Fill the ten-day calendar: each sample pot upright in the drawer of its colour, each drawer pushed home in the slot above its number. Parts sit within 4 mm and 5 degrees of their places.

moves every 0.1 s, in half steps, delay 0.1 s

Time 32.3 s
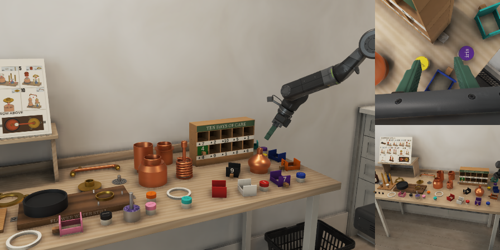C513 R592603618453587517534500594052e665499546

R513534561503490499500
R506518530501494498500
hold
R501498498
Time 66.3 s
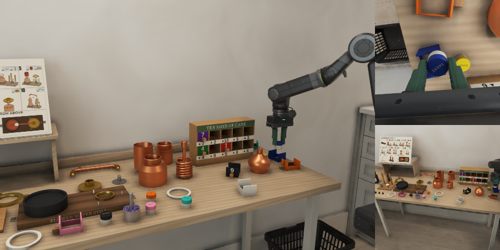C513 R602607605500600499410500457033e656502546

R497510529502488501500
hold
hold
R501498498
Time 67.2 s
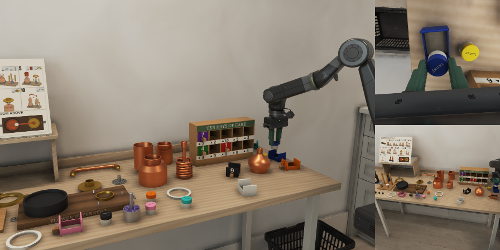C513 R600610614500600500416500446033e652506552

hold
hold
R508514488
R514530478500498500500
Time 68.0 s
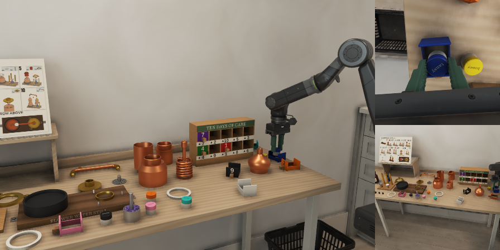C513 R602618610500600500416500446033e651506552

R503512499
hold
R501498498
hold
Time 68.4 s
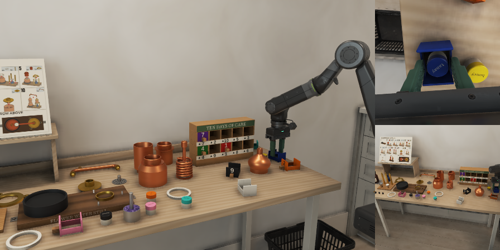C513 R603621610500600500416500446043e650507553

hold
hold
R497464501
R490428501
R481404485500502500500
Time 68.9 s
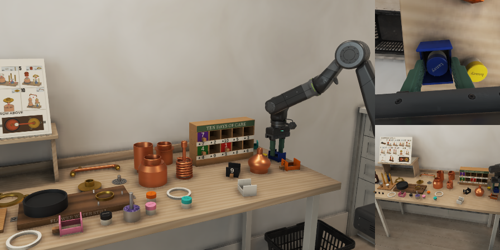C513 R602619610500600500416500446043e650507552

R473398468500504500500
R462400451
R455414437500502500500
R443446422500504500500
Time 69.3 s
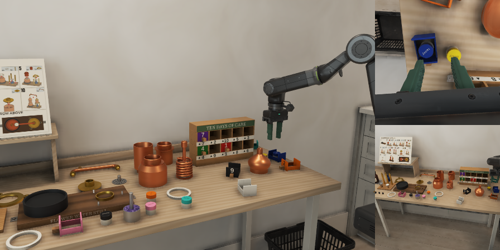C513 R596598604500600500415500447043e656502544

R434476411
R433504408500502500500
R438520416499502502500
R451528432499502502500
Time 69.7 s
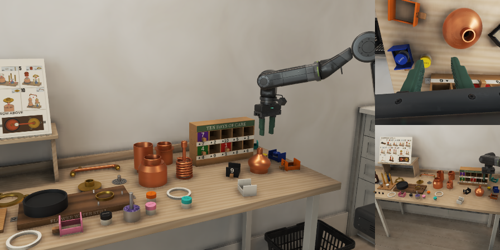C513 R581592584500600501414501449043e652501535

R465524451
R483514475
hold
hold
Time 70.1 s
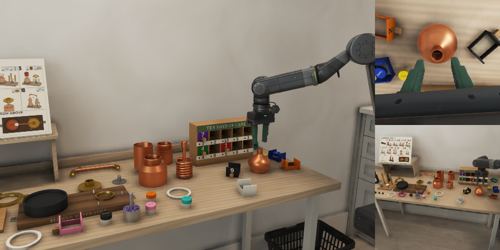C513 R574597576500600500413500450043e649502533

hold
R505520496500500500497
R507542493500502500494
R506546494
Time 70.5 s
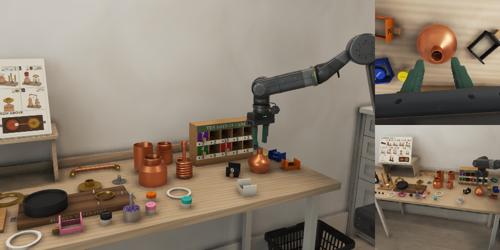C513 R575598575500600500413500450043e649502533

R504534498
R503518499
hold
hold
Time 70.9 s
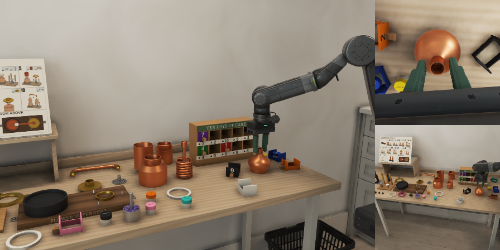C513 R575606575500600500413500451037e646504534

R503498499500500500478
hold
hold
hold
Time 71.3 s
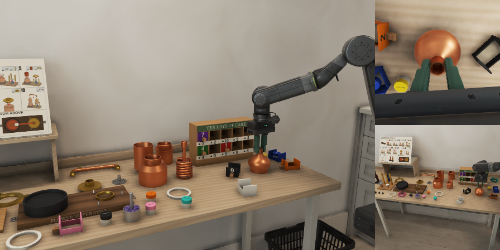C513 R575606575500600500413500451023e646504534

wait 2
R513476480
R524458460
R526474457
R520506465
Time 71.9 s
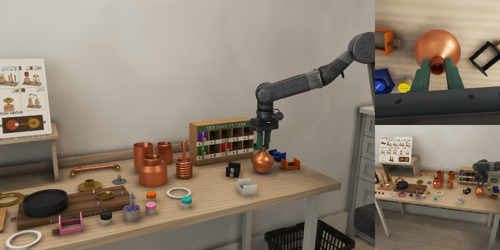C513 R579601569500600500413500451023e652500530

R510514481
hold
R503496499
hold
R503500499
R503508499
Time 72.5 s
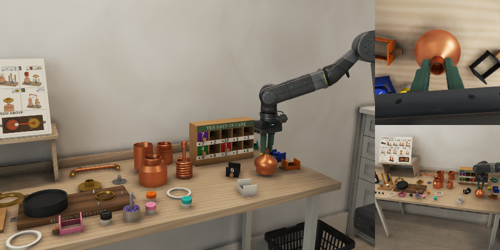C513 R580604566500600500413500451023e652500529

R503516499500500500516
R503512499
hold
hold
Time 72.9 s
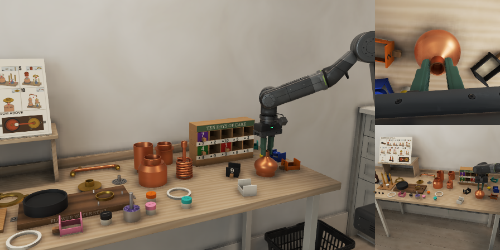C513 R580606566500600500413500451023e651501530

hold
hold
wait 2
R503472502
R511444505
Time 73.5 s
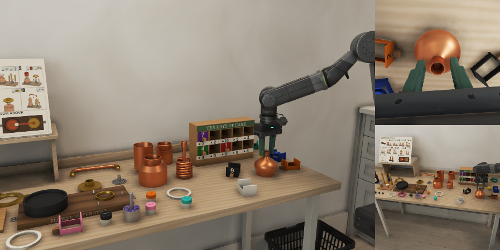C513 R580606566500600500413500451039e651501530

R536428521498498499500
R560428539497498498497
R571438559
R572450573497498498500
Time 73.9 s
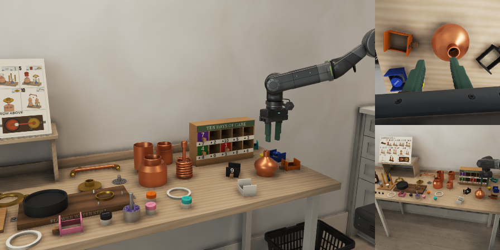C513 R588591572501600498413500450039e660497529

R562468591
R549486604497498498500
R531514606497496498500
R514540603497496498500
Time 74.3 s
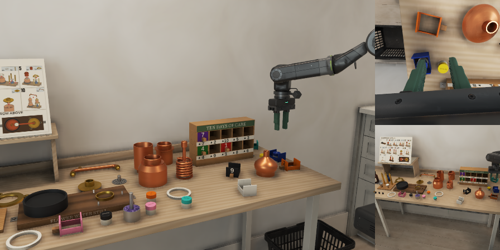C513 R600586592502600496414499449036e665496535

R499564593498498496500
R491578583498498496500
R483586573
R481584562498498499500
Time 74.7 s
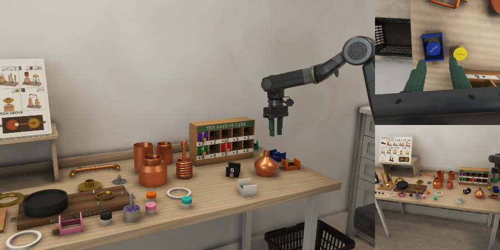C513 R600600611504600493415500447036e654504549

R484570547
R488552533
R495526516
hold
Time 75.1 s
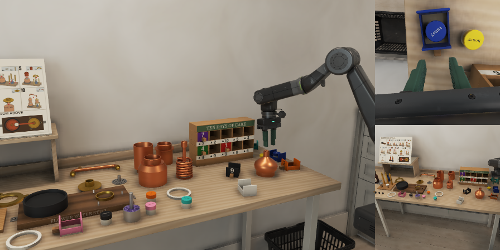C513 R596614621505600492416500446036e645513560

R501498498
hold
R502504497500500500494
R507526493
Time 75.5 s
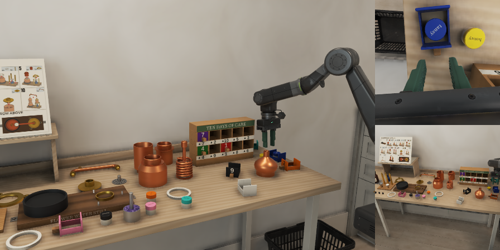C513 R596614621505600493416500446036e644513561

R510550488500502500492
R508554488
R505540492
R503522495
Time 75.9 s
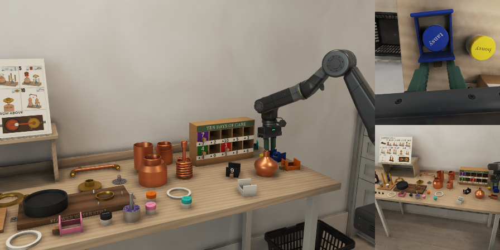C513 R597624619505600492415500447028e643515562

hold
hold
R502496501500500500472
hold
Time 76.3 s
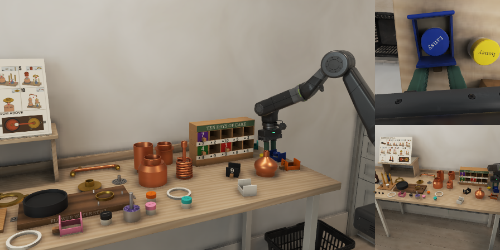C513 R597626619505600492415500447028e642516562

hold
hold
hold
hold
R503472495
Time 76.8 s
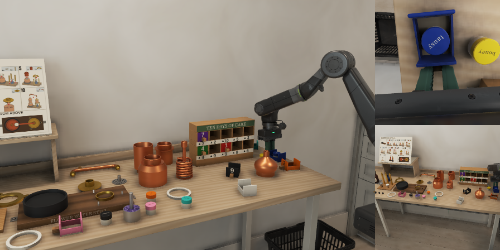C513 R597626619505600492415500447013e642516562

R505444492
R509426482
R513422473
R516422468
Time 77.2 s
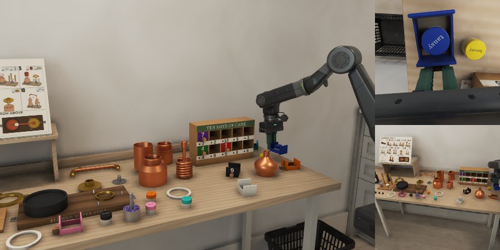C513 R598614616505600493415500447013e646512559

R516426468
R514438475
R510454481
R507476490
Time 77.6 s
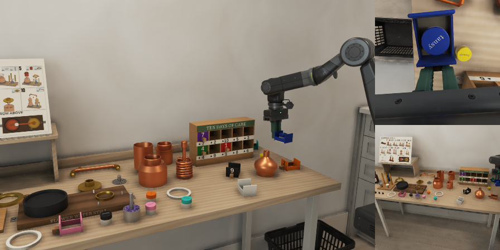C513 R601600611505600493415500447013e653505551

hold
hold
hold
R501498498
B500504500
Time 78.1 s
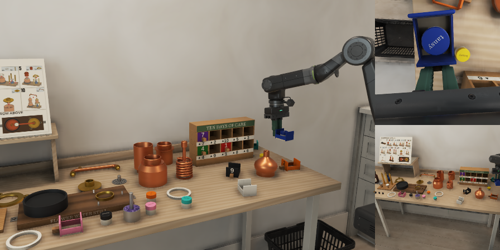C513 R602598610505600492415500447013e654504550

B500516499
B500533499
B500546498
B500551498
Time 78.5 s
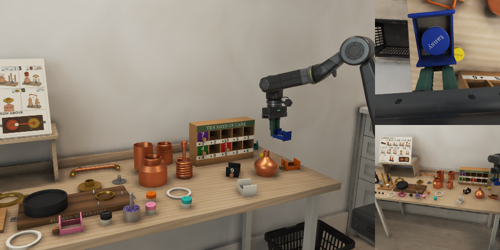C513 R597598608504600492415500447013e649504547

B499548498
B499539499
B500523499
hold
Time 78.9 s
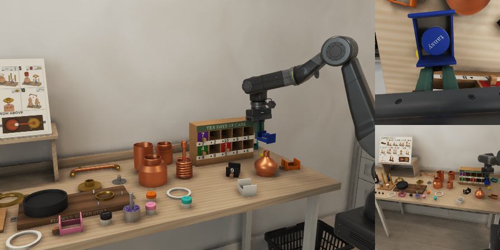C513 R578599599505600492415500447013e631504539

hold
hold
hold
hold
